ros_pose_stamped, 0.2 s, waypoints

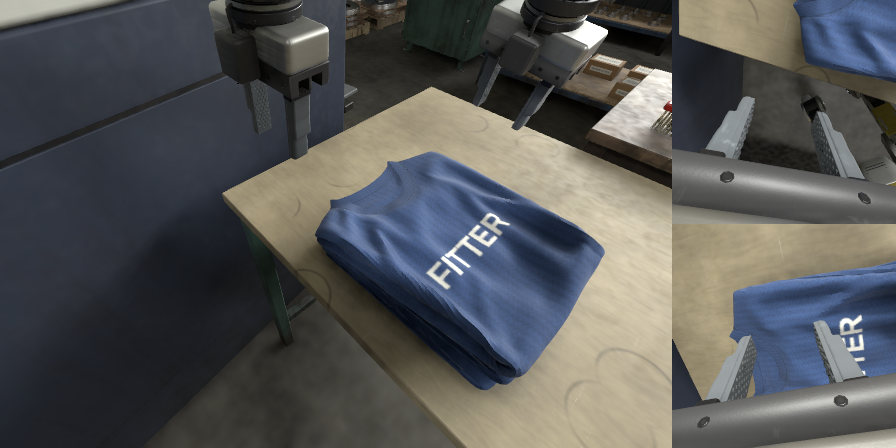R 538 -233 1027, 21 -1 -98, -73 -67 -15, 55. L 438 65 1050, 4 4 -100, -70 -71 -6, 55. Base. Head 0 49. Camera 118 0 1255, 66 0 -75, 0 -100 0
right_pose: {position: {x: 0.5380, y: -0.2332, z: 1.0274}, orientation: {x: -0.907, y: 0.408, z: -0.098, w: 0.036}}
right_gripper: {position: 0.0554}
left_pose: {position: {x: 0.4378, y: 0.0654, z: 1.0499}, orientation: {x: -0.926, y: 0.377, z: -0.009, w: 0.026}}
left_gripper: {position: 0.0551}
base: {forward: 0.0000, left: 0.0000, turn_left: 0.000}
head: {pan: 0.000, tilt: 0.850}

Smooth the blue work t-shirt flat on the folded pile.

right_pose: {position: {x: 0.5586, y: -0.2142, z: 1.0094}, orientation: {x: -0.909, y: 0.403, z: -0.100, w: 0.011}}
left_pose: {position: {x: 0.4426, y: 0.0506, z: 1.0247}, orientation: {x: -0.924, y: 0.381, z: -0.003, w: 0.007}}
